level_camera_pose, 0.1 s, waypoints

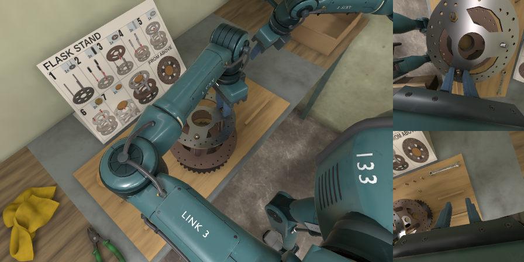R 167 511 593, -25 93 27, 74 1 67, 32. L 55 531 401, 0 100 0, -50 1 87, 21. Base. Camera 724, -3 85 53, 100 3 0
R542628398475593527574501567032 L514633350500600500450501587021 B500500500

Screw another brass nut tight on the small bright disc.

R542628398474593527574501568032 L514632350500600499468501595000
